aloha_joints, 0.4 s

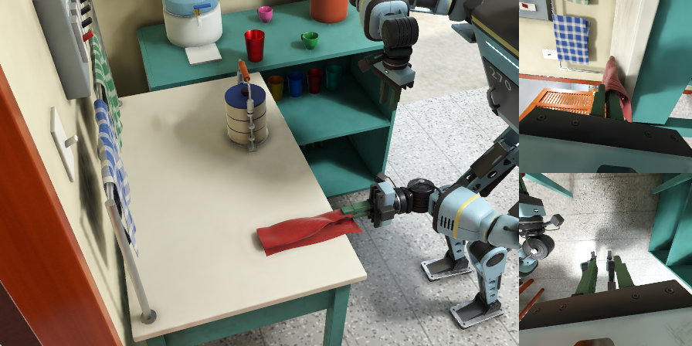R joints 126 28 -86 111 -81 95 -106, 434 -79 310, -1 0 -100, 18 -98 0, 30. L joints 73 31 -82 95 -45 -65 6, 635 133 158, 100 -2 1, 1 12 -99, 4. Torso joints 388. Base. Camera 1065 923 1145, -18 -70 -69, -96 28 -3
[1.282, 0.539, -1.428, 1.663, -0.793, -1.142, 0.100, 0.04, 2.192, 0.483, -1.499, 1.938, -1.411, 1.651, -1.858, 0.28, 0.388, 0.000, 0.000, 0.000]

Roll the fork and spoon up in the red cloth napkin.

[1.253, 0.544, -1.392, 1.665, -0.810, -1.122, 0.211, 0.04, 2.193, 0.483, -1.499, 1.938, -1.411, 1.651, -1.858, 0.28, 0.388, 0.000, 0.000, 0.000]
